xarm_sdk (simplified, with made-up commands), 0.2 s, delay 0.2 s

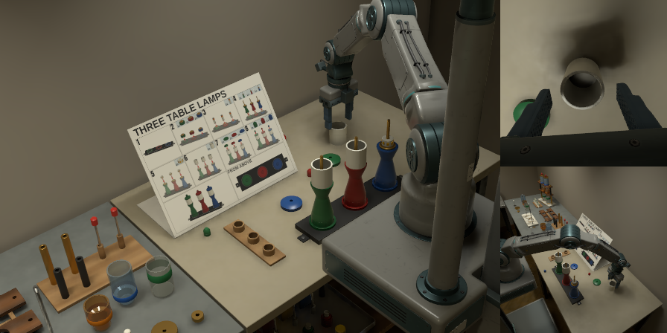R 637 -292 854, 1 1 -100, -2 -100 -1, 71. Base. Camera -582 909 1899, 67 -47 -57, -62 -78 -7
arm.set_servo_cartesian([636.6, -292.0, 854.0, -179.5, -0.3, -0.9])
arm.set_gripper_position(549)
base.move(0.0, 0.0, 0.0)

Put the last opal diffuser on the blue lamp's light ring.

arm.set_servo_cartesian([637.2, -290.8, 820.3, -179.5, -0.3, -0.9])
base.move(0.2, 0.0, 0.0)
